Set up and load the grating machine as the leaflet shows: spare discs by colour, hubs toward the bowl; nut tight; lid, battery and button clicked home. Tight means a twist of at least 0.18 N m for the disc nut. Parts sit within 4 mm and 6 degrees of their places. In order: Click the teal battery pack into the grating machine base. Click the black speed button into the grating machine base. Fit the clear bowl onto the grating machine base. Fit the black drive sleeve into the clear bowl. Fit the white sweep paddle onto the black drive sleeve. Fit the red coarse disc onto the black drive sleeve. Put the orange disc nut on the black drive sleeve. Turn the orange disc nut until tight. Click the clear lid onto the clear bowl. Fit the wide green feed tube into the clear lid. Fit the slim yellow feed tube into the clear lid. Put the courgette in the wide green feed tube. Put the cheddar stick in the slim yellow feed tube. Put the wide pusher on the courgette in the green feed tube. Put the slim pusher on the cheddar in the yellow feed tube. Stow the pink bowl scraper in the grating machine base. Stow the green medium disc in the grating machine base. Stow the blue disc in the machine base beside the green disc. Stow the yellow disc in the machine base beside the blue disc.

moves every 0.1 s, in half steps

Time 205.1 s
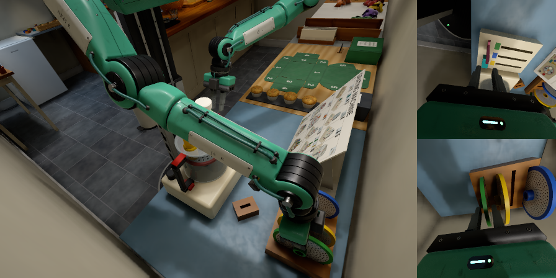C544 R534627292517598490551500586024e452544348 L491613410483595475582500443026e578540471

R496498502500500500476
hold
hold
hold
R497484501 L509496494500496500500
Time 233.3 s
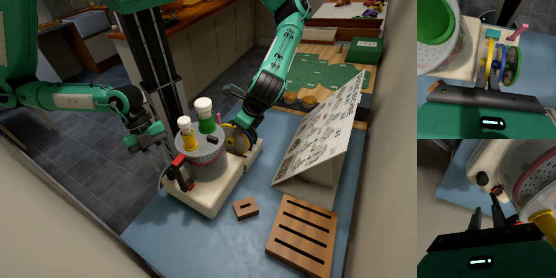C544 R449612340526588462593488536024e345556384 L506617377464590523557502582008e565549447

L499494506
L498482503500500496500
L496474500502500497500
L496482500
L496492502
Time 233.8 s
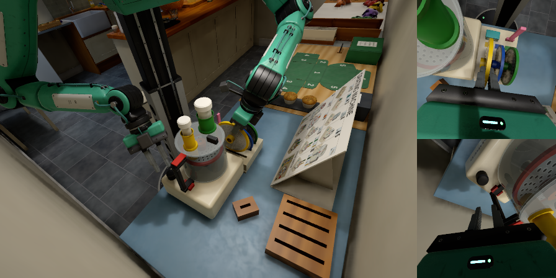C544 R449612340526589462593488536024e345556384 L506614377466591523557500582008e565549447

hold
L501498503
hold
hold
L501502506495500504500
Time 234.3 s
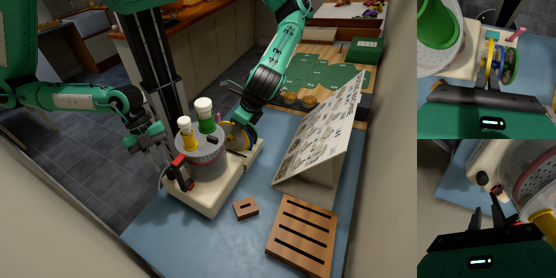C544 R449612340526589462593488536024e345556384 L506614377466591523557500582008e565549447

L505506510488500509500
L507512511486500510500
L506514509488500509500
L503514507
L501512503
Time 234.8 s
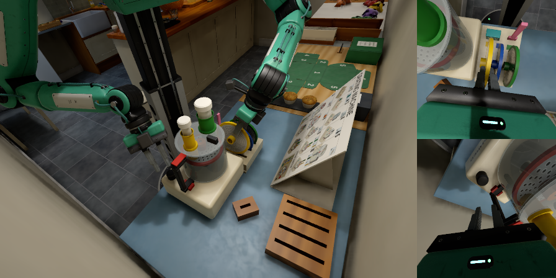C544 R449612340526588462593488536024e345556384 L507617379460591514556512582008e567550454

L500508504
L501506506
L504506509
L503506511
L500510507504500498500
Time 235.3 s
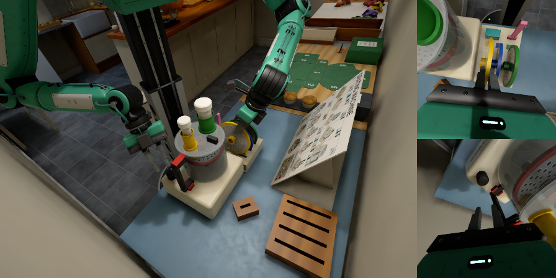C544 R449612340526588462593488536024e345556384 L508618379459590514556513582008e567549455

L496512500506500494500
L494510491512500491500
L491510488514500490500
L494506491510500492500
L497498498
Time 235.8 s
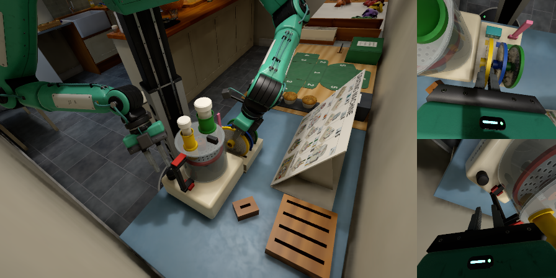C544 R449612340526589462593488536024e345556384 L506621377465591522557502582008e564551448

hold
hold
hold
hold
L498512499
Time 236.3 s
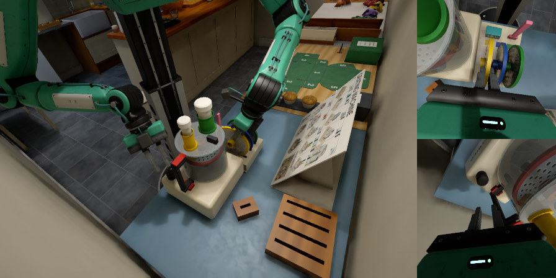C544 R449612340526588462593488536024e345556384 L506621377465591522557502582008e564551448

L497526498503500499500
L496528500
L497522501
hold
L499504502500502500516
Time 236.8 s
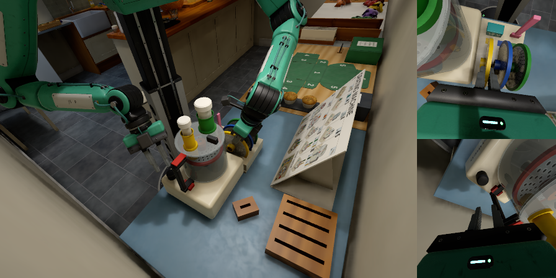C544 R449612340526588462593488536024e345556384 L506626377466591523557500582008e561552446

hold
L499504502498500499500
hold
L501494503
L499474502e512490496
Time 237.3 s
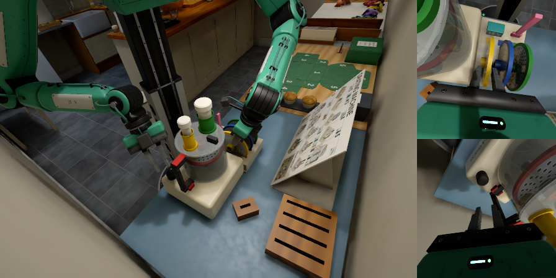C544 R449612340526589462593488536024e345556384 L506626377466591523557500582024e561552446

L499452502e518484497
L499434509e524482503
L496428521
L490434543
L484446568
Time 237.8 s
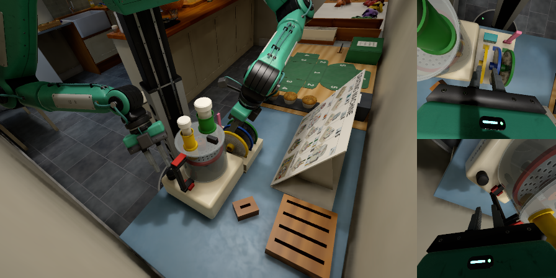C544 R449612340526589462593488536024e345556384 L505611381466591523557500582024e567548450

L479458588
L478462597
L477466594
L479470583
L483476565
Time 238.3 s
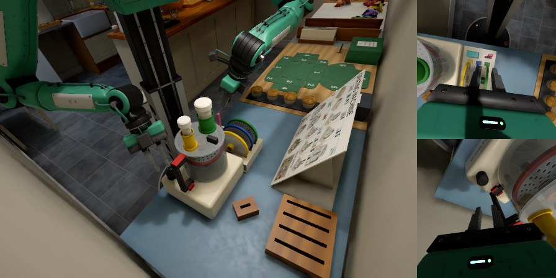C544 R449612340526588462593488536024e345556384 L499601404466591522557501582024e572546466

L489484545
L495492523
hold
L499498502
hold
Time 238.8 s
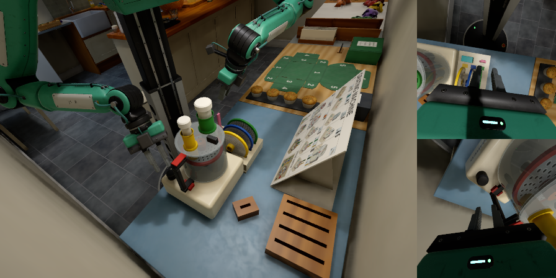C544 R449612340526589462593488536024e345556384 L498599409466591523557500582024e573546470

hold
hold
hold
hold
hold
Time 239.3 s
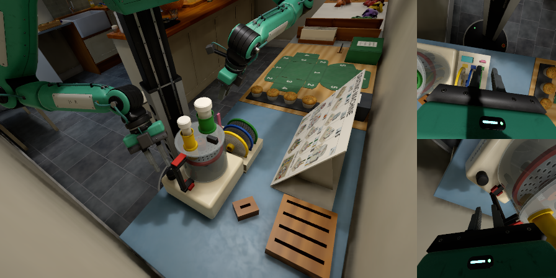C544 R449612340526588462593488536024e345556384 L498599409466591523557500582024e573546470

done
